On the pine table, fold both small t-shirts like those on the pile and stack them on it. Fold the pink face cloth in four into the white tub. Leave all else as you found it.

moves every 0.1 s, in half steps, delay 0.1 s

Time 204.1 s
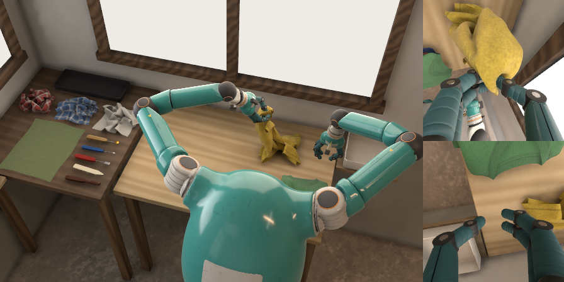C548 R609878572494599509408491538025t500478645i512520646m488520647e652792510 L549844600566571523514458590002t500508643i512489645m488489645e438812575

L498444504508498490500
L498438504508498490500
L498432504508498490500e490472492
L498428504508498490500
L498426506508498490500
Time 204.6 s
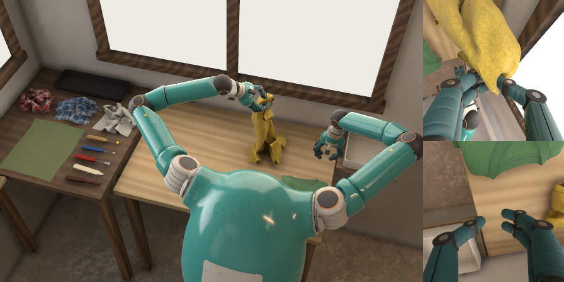C548 R609878572494599509408491538025t500478645i512520646m488520647e652792510 L549825602572562530507450586002t500509643i512489645m488489645e434805572

L496426506508498490500
L496424506510498490500
L498424506510498490500
L498424506508498490500
L496428508508498490500
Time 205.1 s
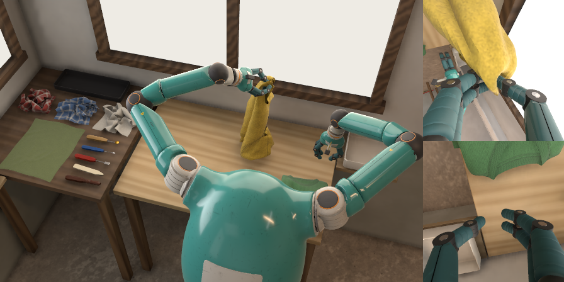C548 R609878572494599509408491538025t500478645i512520646m488520647e652792510 L548805604577553536501443582002t500509643i512489645m488489645e434800571

L496432506508498490500i500514494
L498436506508498490500e500480496
L498442504508500490500e498480494
L498448504508498490500
L498454504510498490500i500514494
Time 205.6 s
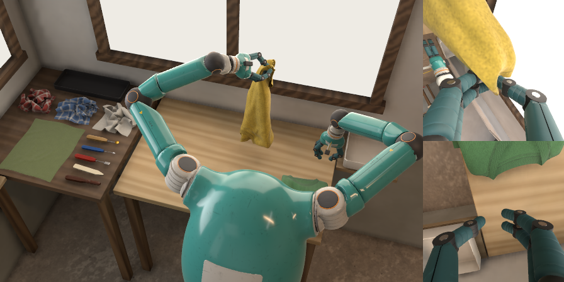C548 R609878572494599509408491538025t500478645i512520646m488520647e652792510 L548789605581544540495438578002t500509643i512490645m488489645e433796570

L500468502508498492500
L500482502506498494500t500483491
L500492500
L498500500500500500500
hold
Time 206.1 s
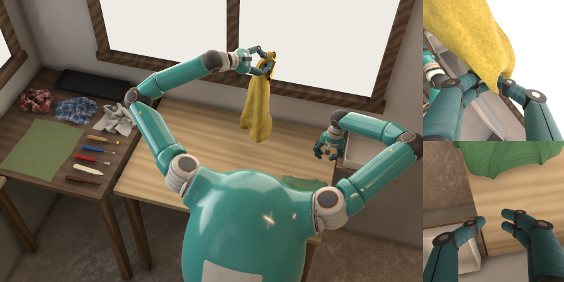C548 R609878572494599509408491538025t500478645i512520646m488520647e652792510 L548783606582537543490434575002t500509643i512490645m488489645e433795570

L500500500
hold
hold
hold
hold
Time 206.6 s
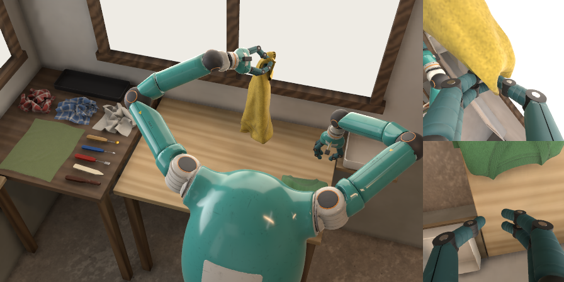C548 R609878572494599509408491538025t500478645i512520646m488520647e652792510 L547783606582538543491435575002t500509643i512490645m488489645e433795570

hold
hold
hold
hold
hold
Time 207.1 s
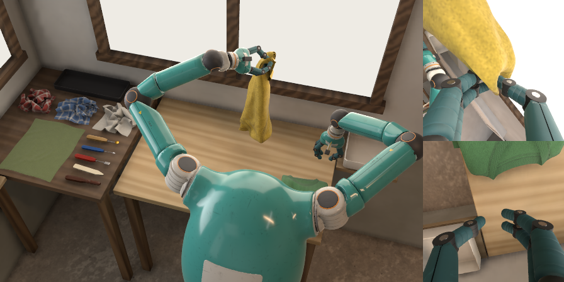C548 R609878572494599509408491538025t500478645i512520646m488520647e652792510 L547783606582538543491435575002t500509643i512490645m488489645e433795570

hold
hold
hold
hold
hold
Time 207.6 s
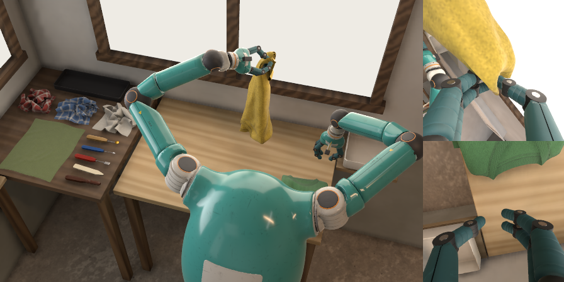C548 R609878572494599509408491538025t500478645i512520646m488520647e652792510 L547783606582538543491435575002t500509643i512490645m488489645e433795570

hold
hold
hold
hold
hold
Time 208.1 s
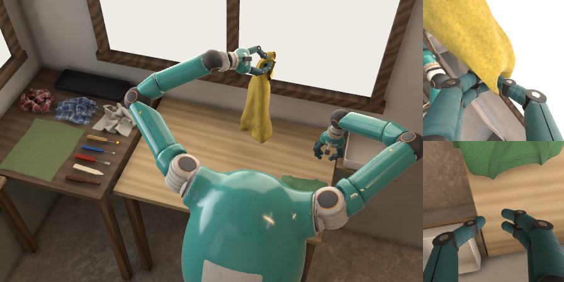C548 R609878572494599509408491538025t500478645i512520646m488520647e652792510 L547783606582538543491435575002t500509643i512490645m488489645e433795570

hold
hold
hold
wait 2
R500498500502498500500
R494486498512492500500
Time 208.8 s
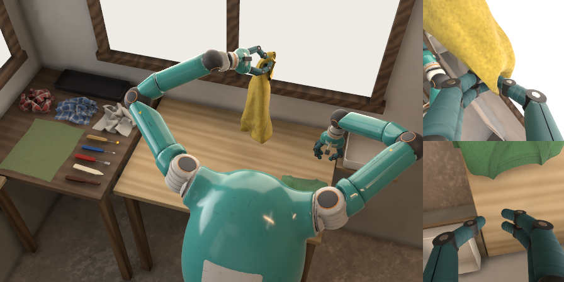C548 R609878572494599509408491538025t500478645i512520646m488520647e652792510 L547783606582538543491435575002t500509643i512490645m488489645e433795570

R488470494522488502500i500501500m500501500
R484456492528486502500
R480450490528484502500t500499500
R476442490528484502500
R474436492528484502500i500501500m500501500
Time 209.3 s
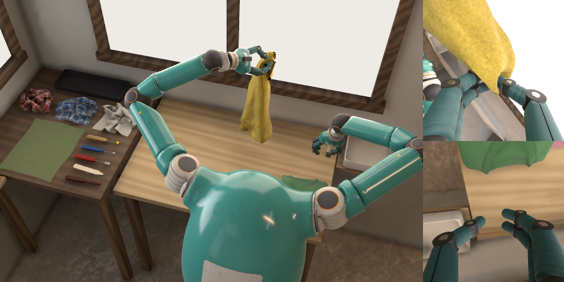C548 R605868571491595529404483523026t500478645i512521646m488521647e656789502 L547783606582538543491434575002t500509643i512490645m488489645e433795570

R472432490528484502500t500499500
R470426490528484502500t500499500i500501500m500501500e508478456
R468424488528484502500e506478456 Lm500514495
R468422490528484502500t500499500i500501500m500501500e508484456
R468424490528484502500e508488458
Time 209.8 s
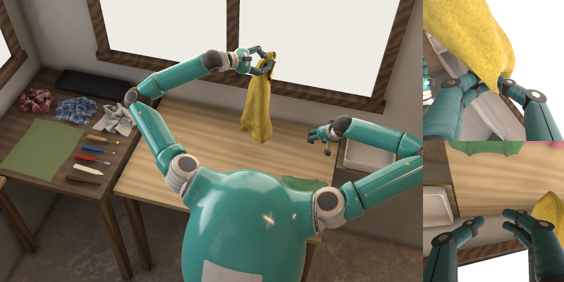C548 R596846569482583553402478502029t500476645i512522647m488522647e659783487 L547784606582538543491435575002t500509643i512490645m488490645e433795570

R468420490528484502500t500499500i500501500m500501500 Li500515494
R468424488528484502500
R468428490528484504500t500499500i500501500m500501500
R472430492528484504500 Lt500482491m500514494
R474436492526484502500t500499500i500501500m500501500
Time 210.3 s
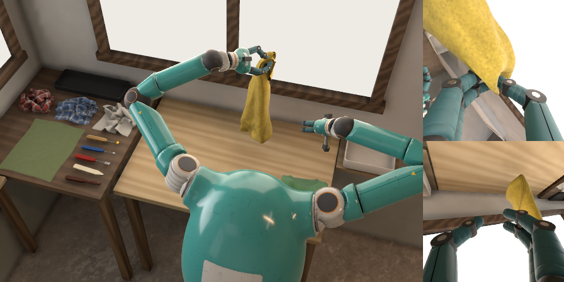C548 R587825567471566569404478482031t500475645i512524647m488523647e661781478 L547783606582538543491435575002t500509643i512490645m488490645e433795570

R482456494520488502500m500501500
R490474496514492502500 Li500515493
R492482498510494500500
R492484498510496500500
R492484500510496502500e506516498
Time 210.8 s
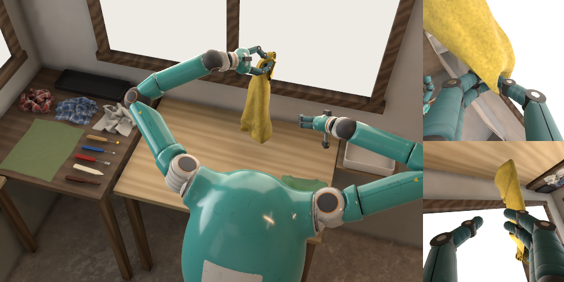C548 R584817566466557575406480472032t500475646i512524647m488524647e661781474 L548783606582538543491435575002t500509644i512490645m488490645e433795570

R494484498508494502500t500499500i500501500m500501500e512534502
R494488498508494500500e514546512
R492488500510494500500e514552518
R496488498510494502500e514558512
R498488498510494502500e512554508
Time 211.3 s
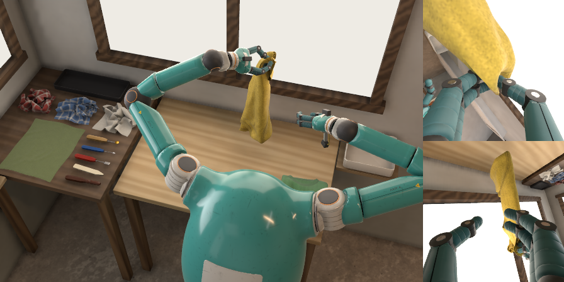C548 R582813565461550578408483465034t500474646i512525647m488525647e664790476 L547783606582538543491434575002t500509644i512490645m488490645e433794570

R496488498510494500500e510550512
R498488498510496502500e506546512 Le502506502
R500494500e504530506 Le498496498
R500494500504500500500
hold
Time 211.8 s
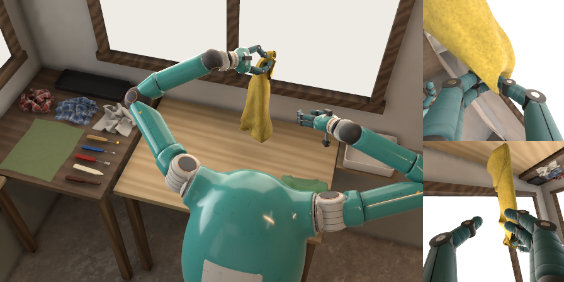C548 R581811565458544579409484461034t500474646i512525647m488525647e666802478 L548784606582538543491435575002t500509644i512490645m488490645e433795570

hold
hold
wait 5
R486492514502500500500t500501500i500499500m500499500
R472484528506500500500
R460478540506500500500t500504499i500497499m500496499
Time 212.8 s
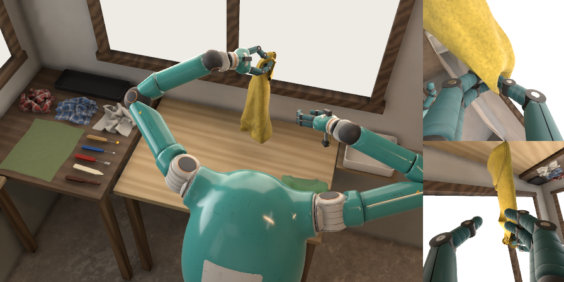C548 R580810566458543580409485461034t500474646i512525647m488525647e666803481 L548783605582538543491434575002t500509644i512490645m488490645e433795570

R454474546506500500500t500501500i500499500m500499500
R450474546508500502500t500504499i500497499m500497499
R452478542508502500500t500500501i500500501m500500501
R456488534512510498500m500500501
R460494528518518498500t500499500i500501500m500501500
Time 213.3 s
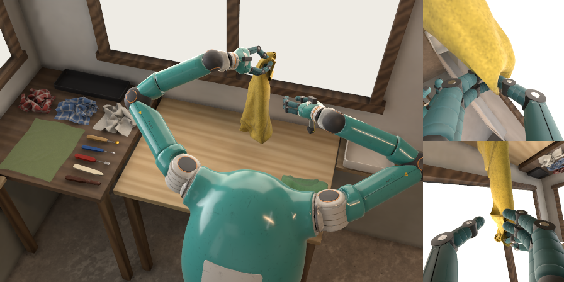C548 R568804578458538583409487460028t500477645i512522646m488522646e658807505 L547783606582538543491434575002t500509644i512490645m488490645e433795570

R460496524522522498500
R462496522524524498500
R462498522524524498500
R462498522522524498500
R466498520522522498500
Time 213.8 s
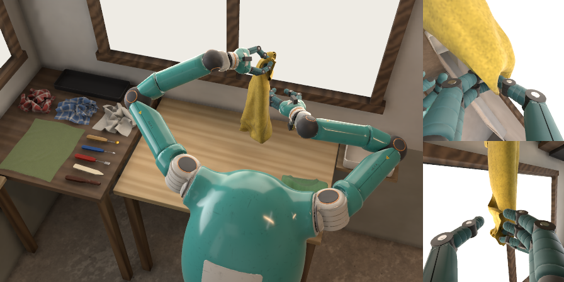C548 R558802585476522595403495477030t500476645i512523646m488523646e644810525 L547783606582538543491434575002t500509644i512490645m488490645e433795570

R468498516522522498500
R474500514522524498500
R478500512520522498500
R488500506514514500500
R496500500506504500500
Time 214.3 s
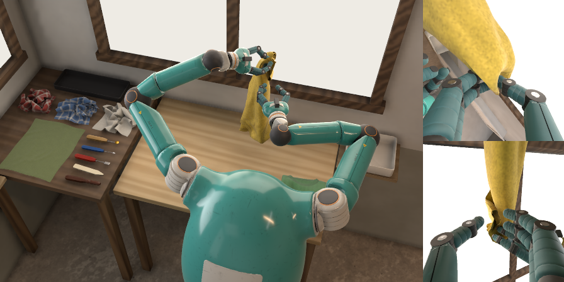C548 R550802590498501600400500498030t500476645i512523646m488523646e624812540 L547783606582538543491435575002t500509644i512490645m488490645e433795570

R502500500
hold
hold
R502498510500492500500t500499500
R506494518500484500500
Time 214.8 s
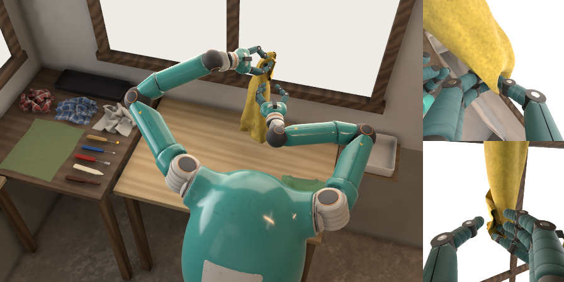C548 R550801590499500600400500499030t500476645i512523646m488523646e624812539 L548783606582538543491434575002t500509644i512490645m488490645e433795570

R512492526500482500500
R512492530500482500500i500501500m500501500
R508494530500480500500
R506492526500482500500
R504496520500488500500
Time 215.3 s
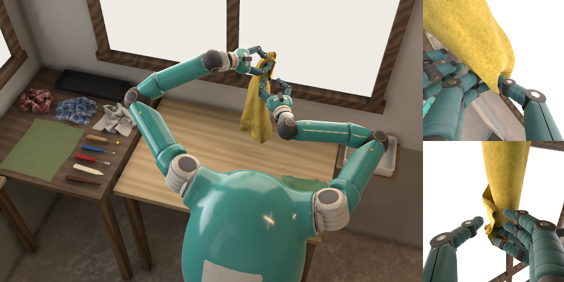C548 R552800596483500599401500483031t500475645i512524646m488524646e635813533 L547783606582538543491435575002t500509644i512490645m488490645e433795570

R498498514
R494500512
R492500512
R492500510
R492500510
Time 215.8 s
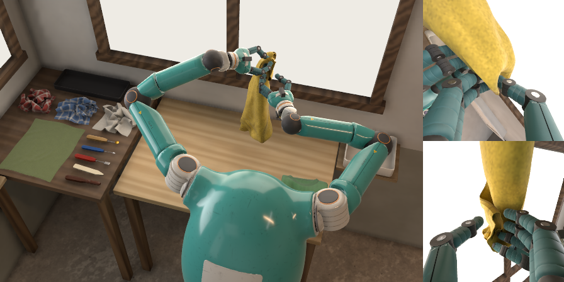C548 R551799601478500598402500478032t500475645i512524646m488524646e637814532 L547783606582538543491435575002t500509644i512490645m488490645e433795570

R490500508
R492500506
R496500504
hold
hold
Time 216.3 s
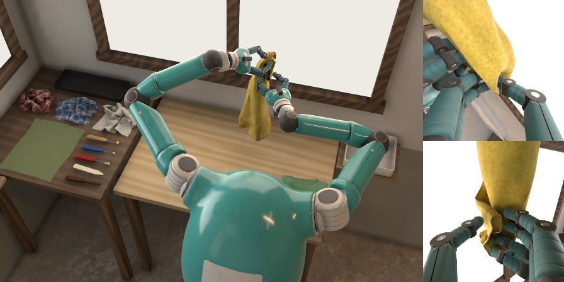C548 R549799603478500598402500478032t500475645i512524646m488524646e634814533 L547783606582538543491434575002t500509644i512490645m488490645e433795570

hold
hold
hold
hold
hold
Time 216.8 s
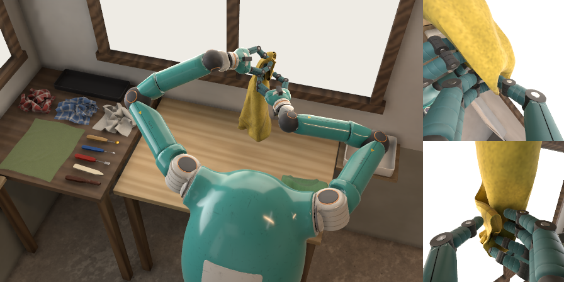C548 R549799603478500598402500478032t500475645i512524646m488524646e634814533 L547783606582538543491434575002t500509644i512490645m488490645e433795570

hold
hold
hold
hold
hold
hold
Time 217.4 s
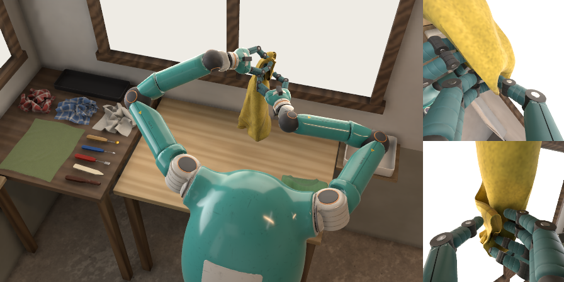C548 R549799603478500598402500478032t500475645i512524646m488524646e634814533 L547783606582538543491434575002t500509644i512490645m488490645e433795570

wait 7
R502500504i500499500m500499500
R502500508i500500501m500499500
R502500512t500503499i500498499m500497499
R502500510t500499500i500501500m500500501
R500500506t500503500i500497500m500498500
Rt500505499i500496499m500497499
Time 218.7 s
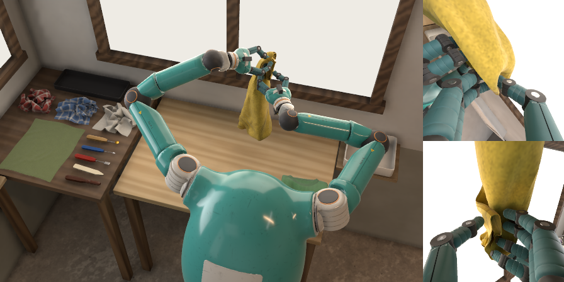C548 R550799605478500598402500478029t500477645i512523646m488522646e634814533 L547783606582538543491434575002t500509644i512490645m488490645e433795570

Rm500496499
Rt500505499i500495499m500495499
Rt500505499i500496499m500495499
R502500500t500506499i500495499m500495499
Rt500509497i500493498m500493498
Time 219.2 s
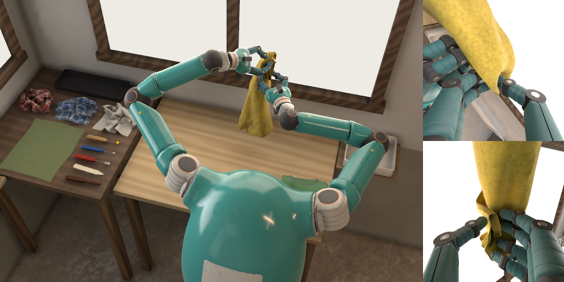C548 R550799605478500598402500478018t500483644i512518645m488518645e634814533 L547783606582538543491434575002t500509644i512490645m488490645e433795570

R502500500t500506498i500494499
R502500498t500504499m500495499
Ri500497500e502492498
R502500500t500500501i500499501m500499501
Rt500499501i500500501m500501501
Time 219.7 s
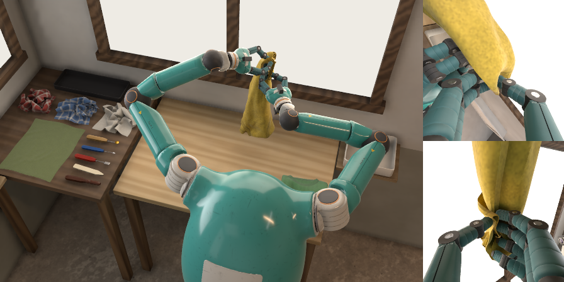C548 R550799605478500598402500478003t500490642i512511644m488510644e635813533 L547783606582538543491434575002t500509644i512490645m488490645e433795570

Rt500497502i500501501m500502501
Rt500499502m500501501
Rt500499501m500500501
R502500500t500503499i500498500m500498500
Rt500510495i500492497m500492497
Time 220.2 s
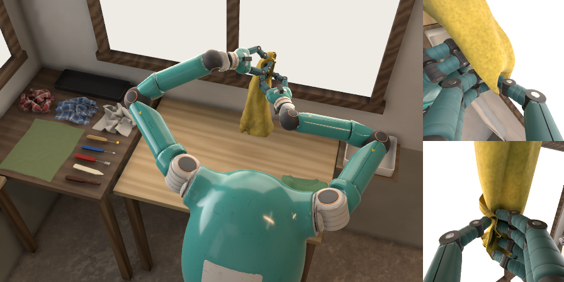C548 R550799605478500598402500478006t500488644i512512645m488512645e635813533 L547783606582538543491435575002t500509644i512490645m488490645e433795570

Rt500517491i500486494m500486494
Rt500516492i500486494m500486494
hold
hold
Rt500513493m500488495
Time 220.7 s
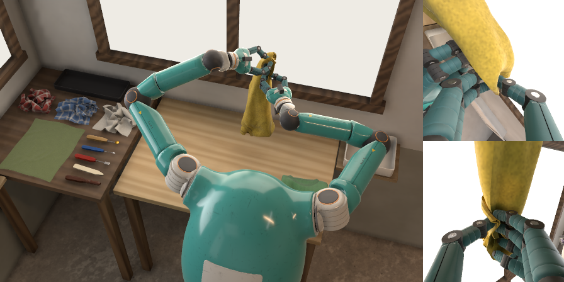C548 R551799605478500598402500478000t500495641i512507644m488507644e635813533 L547783606582538543491435575002t500509644i512490645m488490645e433795570

Ri500488495
hold
Rt500514493
Ri500488495
hold
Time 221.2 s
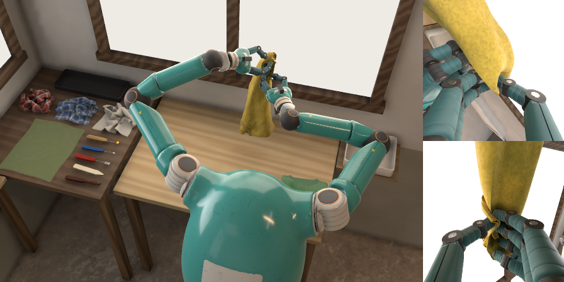C548 R551799605478500598402500478000t500495642i512507644m488507644e635813533 L547783606582538543491435575002t500509644i512490645m488490645e433795570

Ri500487494m500487494
hold
Rt500514492
hold
hold
R508494496498496498500
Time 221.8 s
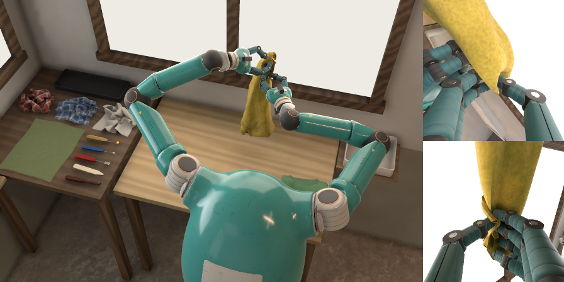C548 R551799605478500598402500478000t500495642i512507644m488507644e635813533 L547783606582538543491435575002t500509644i512490645m488490645e433795570

R516488494496490498500
R522482490494488498500
R526482488494488498500
R528478486494488498500
R528480488494488498500
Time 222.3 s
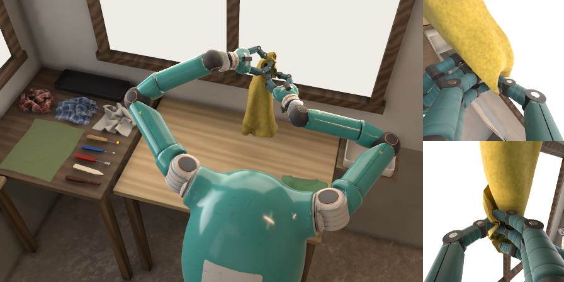C548 R555796603471504596404500471000t500495642i512507644m488507644e642809527 L548783606582537543491434575002t500509644i512490645m488490645e433795570

R524482490494488498500
R518486494496490498500
R510492496498494500500
hold
R500500500
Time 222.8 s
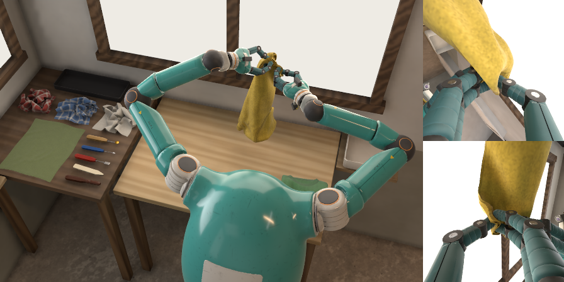C548 R560792600462508592408500462000t500495642i512507644m488506644e649804518 L548783606582538543491435575002t500509644i512490645m488490645e433795570

hold
hold
hold
hold
hold
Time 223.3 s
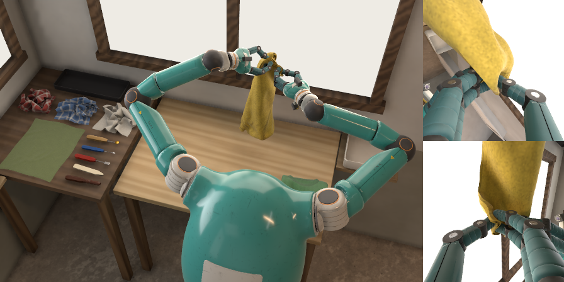C548 R560792601462508592408500462000t500495642i512507644m488506644e649804518 L548783606582538543491435575002t500509644i512490645m488490645e433795570

hold
hold
hold
hold
hold
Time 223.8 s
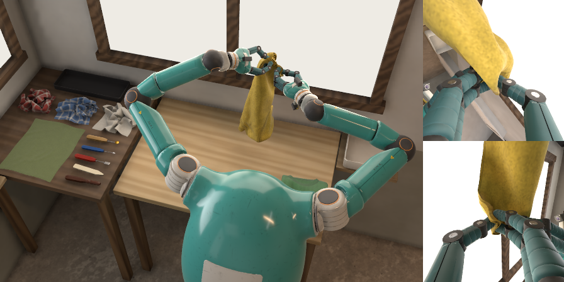C548 R560792601462508592408500462000t500495642i512507644m488506644e649804518 L548783606582538543491435575002t500509644i512490645m488490645e433795570

hold
hold
hold
hold
hold
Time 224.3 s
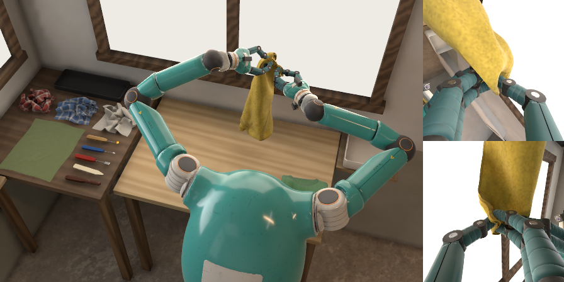C548 R560792601462508592408500462000t500495642i512507644m488506644e649804518 L548783606582538543491435575002t500509644i512490645m488490645e433795570

hold
hold
hold
hold
hold
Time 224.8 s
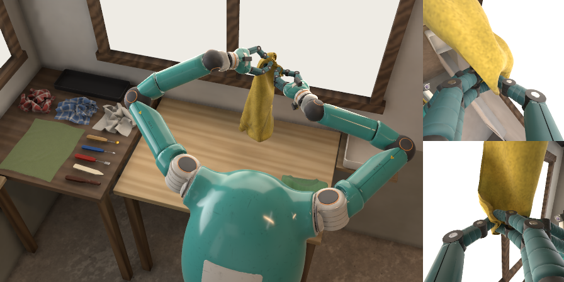C548 R560792601462508592408500462000t500495642i512507644m488506644e649804518 L548783606582538543491435575002t500509644i512490645m488490645e433795570

hold
hold
hold
hold
hold
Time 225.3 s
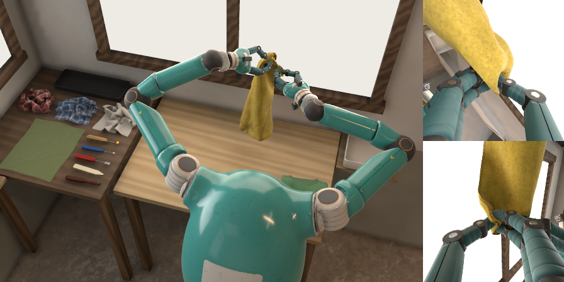C548 R560792601462508592408500462000t500495642i512507644m488506644e649804518 L548783606582538543491435575002t500509644i512490645m488490645e433795570

hold
hold
hold
hold
hold
Lt500487494i500511496m500510496
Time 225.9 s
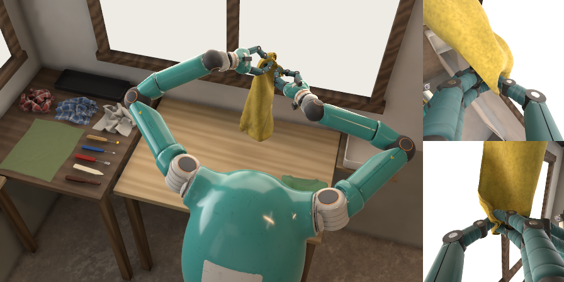C548 R560792601462508592408500462000t500495642i512507644m488506644e649804518 L548783606582538543491435575002t500509644i512490645m488490645e433795570

L498500500t500500499i500500499m500500499
Lt500507502i500495501m500494501
Lt500508502i500494501
Lt500508502i500495501m500494502
L498500498t500507501i500493501m500494501
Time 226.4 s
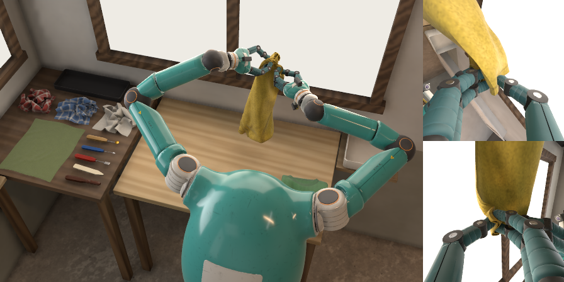C548 R560792601462508592408500462000t500495642i512507644m488506644e649804518 L547783606582538543491434575011t500514645i512486646m488486646e433795570

Lt500505500i500495500
L496500498498500500500t500504500i500496500m500496500
L488496494494498498500m500497500
R500498500498498498500 L476494488490496494500t500503500i500497500m500497500
R500496500498494494500 L468492484488494492500i500498500
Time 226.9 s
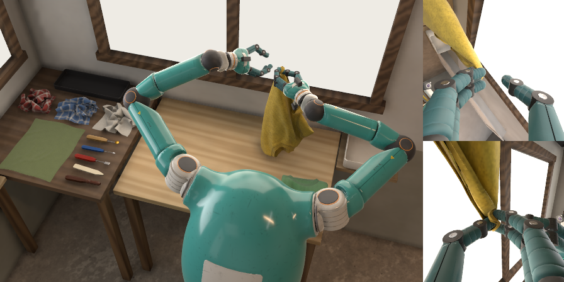C548 R560792601462508592408500462000t500495642i512507644m488506644e649804518 L546783605582538543490436576025t500522646i512479647m488480647e432794569

R502492502496492490500 L464490482488494494500t500503500i500497500m500497500
R504490504496492490500 L462490482486494494500
R504488504496492490500 L462494482486494494500
R506488504494492490500 L466506486486494492500
R506484504496492490500 L468518490484494492500
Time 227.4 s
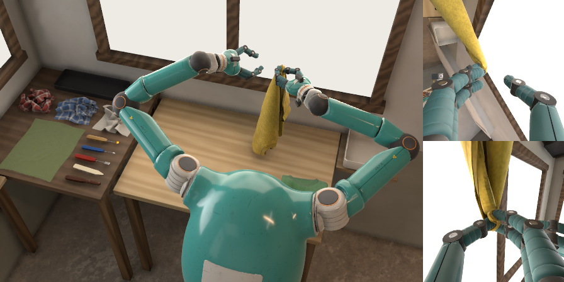C548 R561791601457515589410505456000t500495642i512507644m488506644e650799516 L536781600582538543481446582032t500525646i512476647m488476647e423793562

R504486504496490488500 L466528490482494494500
R506484504496490488500 L464534490482494494500
R506482504494492490500 L464540492482494492500
R506482504494492490500e498468488 L464544492482494492500
R506482506496492490500e496468490 L466548492482494494500
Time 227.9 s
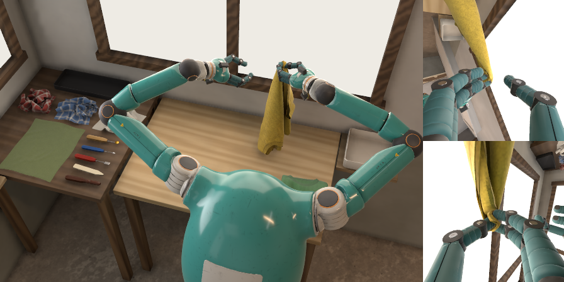C548 R562787602452523585415512448000t500495642i512507644m488506644e651791512 L527788598582539542473461588032t500525646i512476647m488476647e413793551

R506482506496492490500e494472494 L466548492484494494500
R506484504496492488500 L466550492482494492500
R504480504496490488500 L466546492482494492500
R506486504494492490500 L470548494482496494500
R504486504496492490500 L472544494484496494500
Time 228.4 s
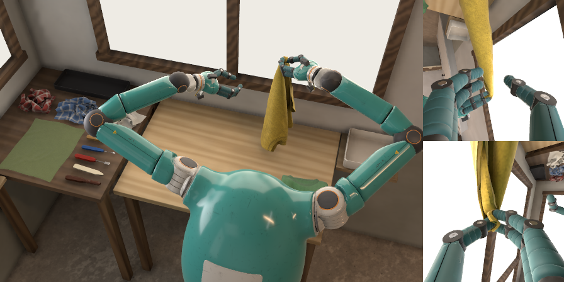C548 R564782603448532579421518441000t500495642i512507644m488506644e649784511 L517801595582540540465479591032t500525646i512476647m488476647e405787535

R504486504496492490500 L474540494484494494500
R504486504496490490500 L476536496482494492500
R504488504496490488500 L480530496482494492500
R502492504496492490500 L484522498484494494500
L490512498
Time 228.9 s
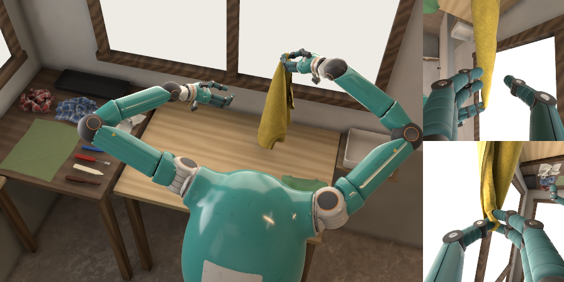C548 R565779604445540573428523434000t500495642i512507644m488506644e647782513 L511812594583540538460496592032t500525646i512476647m488476647e403783526

hold
L500500498500500500500
hold
hold
hold
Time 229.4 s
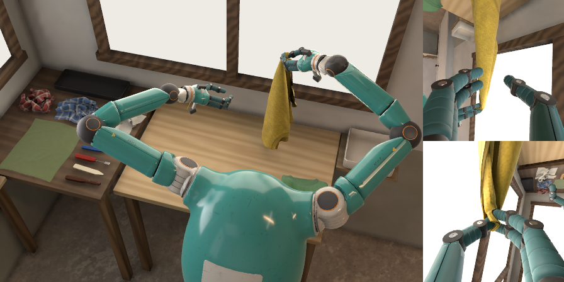C548 R565778604444542572430523432000t500495642i512507644m488506644e646782513 L510813594583541538458500591032t500525646i512476647m488476647e403783524

hold
hold
hold
hold
hold
